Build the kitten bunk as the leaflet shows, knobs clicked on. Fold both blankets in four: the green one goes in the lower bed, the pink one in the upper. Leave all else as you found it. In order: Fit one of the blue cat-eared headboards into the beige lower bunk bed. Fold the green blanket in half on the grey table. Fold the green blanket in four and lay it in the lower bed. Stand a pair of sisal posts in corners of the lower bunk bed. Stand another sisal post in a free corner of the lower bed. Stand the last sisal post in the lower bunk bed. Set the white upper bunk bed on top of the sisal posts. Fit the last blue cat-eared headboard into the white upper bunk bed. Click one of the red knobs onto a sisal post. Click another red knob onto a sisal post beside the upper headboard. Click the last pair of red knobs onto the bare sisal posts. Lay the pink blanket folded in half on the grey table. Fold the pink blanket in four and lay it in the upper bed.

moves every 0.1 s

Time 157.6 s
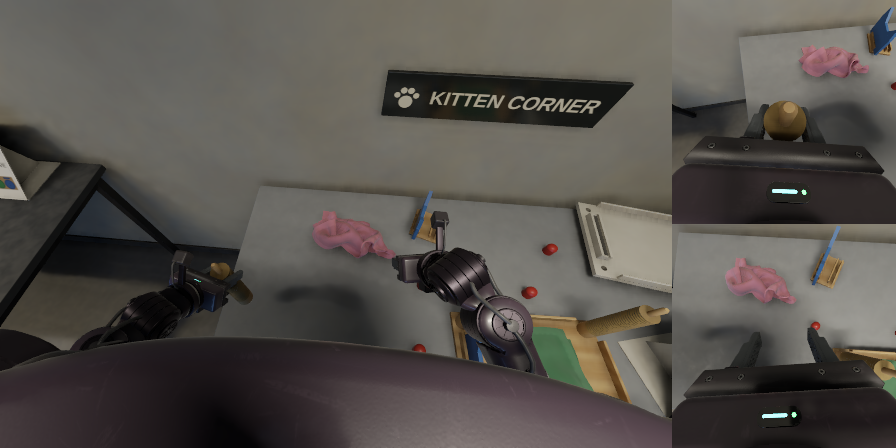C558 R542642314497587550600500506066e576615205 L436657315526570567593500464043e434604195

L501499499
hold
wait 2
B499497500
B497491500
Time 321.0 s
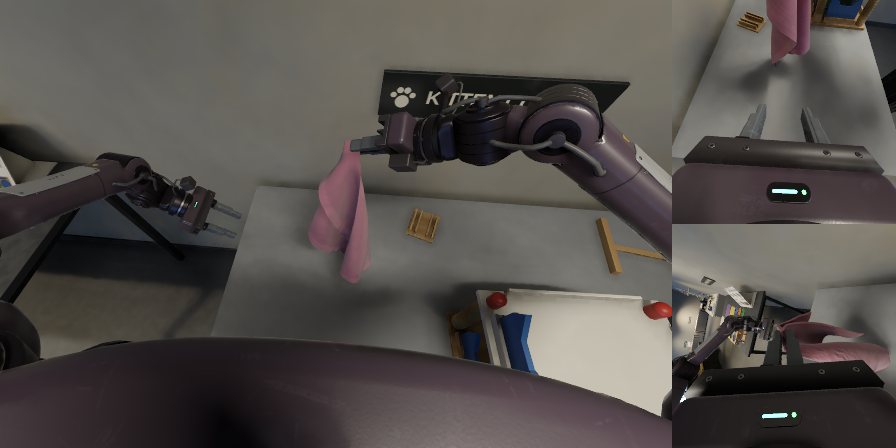C558 R509589347427552544566570527006e615573270 L434659348576564494492500400050e385566287

hold
hold
hold
hold
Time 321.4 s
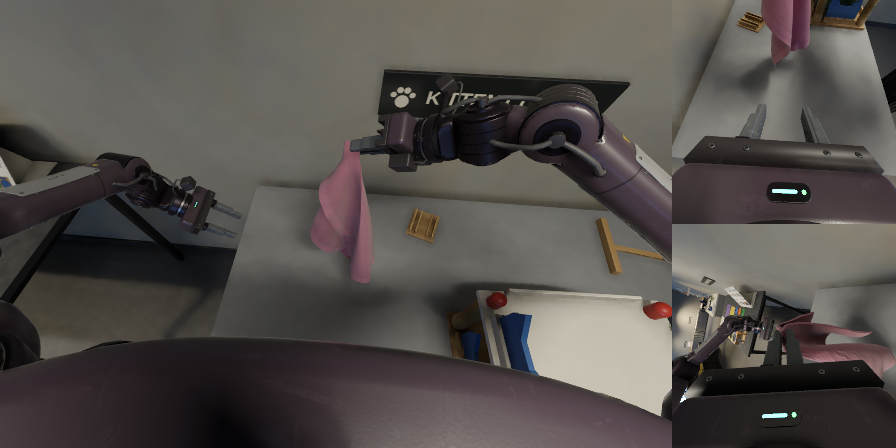C558 R509589347427552544566570527006e615573270 L434659348576564494492500400050e385566287

hold
hold
hold
hold
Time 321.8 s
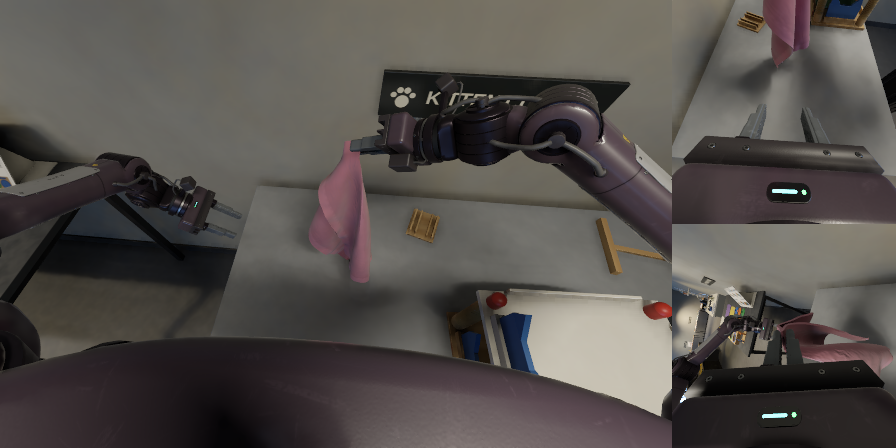C558 R509589347427552544566570527006e615573270 L434659348576564494492500400050e385566287

hold
hold
hold
hold
